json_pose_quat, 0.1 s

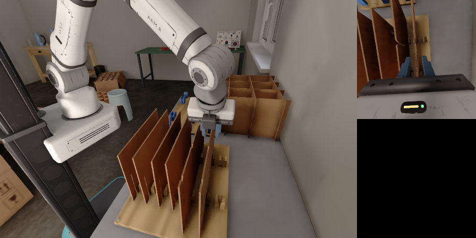R 156 -556 208, 33 11 -94, 32 -95 0, 28. Base. Camera -224 -718 502, 69 51 -52, 56 -82 -6
{"arm": {"position": [0.156, -0.556, 0.208], "rotation": [0.029, -0.971, -0.160, -0.175], "gripper": 0.028}, "base": [0.000, 0.000, 0.000]}

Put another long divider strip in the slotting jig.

{"arm": {"position": [0.156, -0.556, 0.182]}}
